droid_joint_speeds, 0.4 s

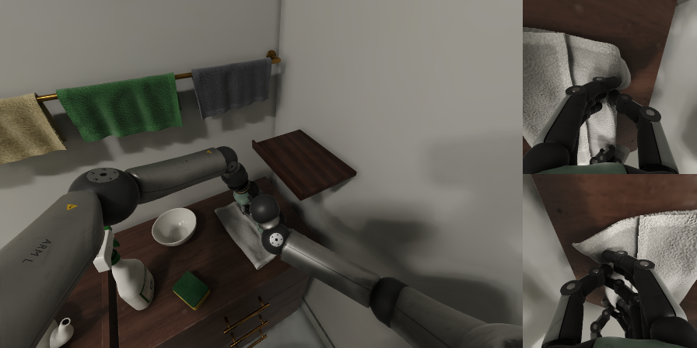R joints 28 17 -55 101 41 -106 -106, 554 -118 55, 32 -21 -93, -39 86 -33, 1, tips 0 -7 145, 23 -2 144, 0 12 148, -23 -6 144. L joints 82 2 -107 54 -50 1 -103, 684 -61 54, 25 -28 -93, 33 -88 35, 2, tips 0 7 144, 23 3 144, 0 -12 148, -23 -18 144. Torso joints 772. Base. Head -8 42. Camera 139 -13 705, 73 -10 -67, -14 -99 0

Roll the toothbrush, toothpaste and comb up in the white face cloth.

[0.24, 0.23, -0.35, 0.02, -0.08, 0.00, 0.38, 1.00, 0.000, 0.000, 0.000, 0.000, 0.000, 0.000, 0.000, 0.000, 0.000, 0.000, 0.000, 0.000, -0.09, 0.07, 0.11, 0.04, 0.33, 0.01, -0.06, 1.00, 0.000, 0.000, 0.000, 0.000, 0.000, 0.000, 0.000, 0.003, 0.001, 0.000, 0.004, 0.000, 0.000, 0.000, 0.000, 0.000, 0.00, 0.00]
